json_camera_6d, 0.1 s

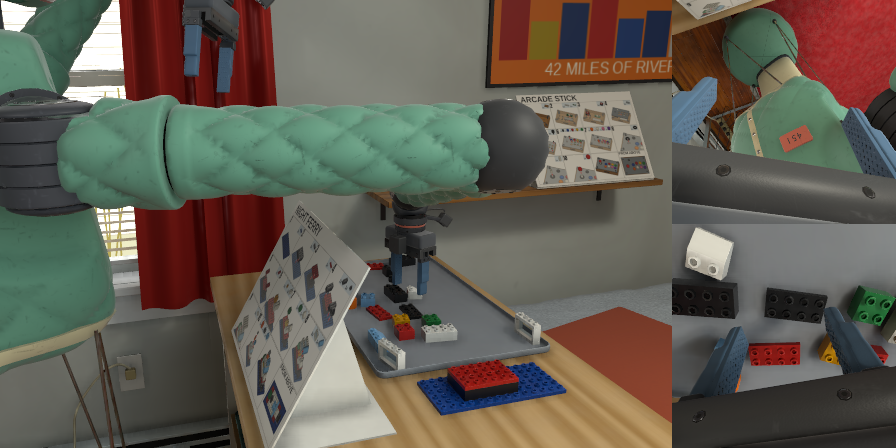R 157 128 1291, 2 97 26, 58 20 -79, 67. L -204 -235 967, -7 100 2, -22 1 -98, 110. Base. Camera 1336, -2 -96 -27
{"right": {"position": [0.157, 0.128, 1.291], "rotation": [0.811, -0.164, 0.561, 0.585, 0.202, -0.786], "gripper": 0.067}, "left": {"position": [-0.204, -0.235, 0.967], "rotation": [0.974, 0.073, -0.215, -0.216, 0.006, -0.976], "gripper": 0.110}, "base": [0.000, 0.000, 0.000]}

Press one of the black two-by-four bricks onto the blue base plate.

{"right": {"position": [0.143, 0.121, 1.343], "rotation": [0.916, -0.124, 0.380, 0.400, 0.236, -0.886], "gripper": 0.067}, "left": {"position": [-0.205, -0.235, 0.966], "rotation": [0.974, 0.073, -0.215, -0.216, 0.005, -0.976], "gripper": 0.110}, "base": [0.000, 0.000, 0.000]}
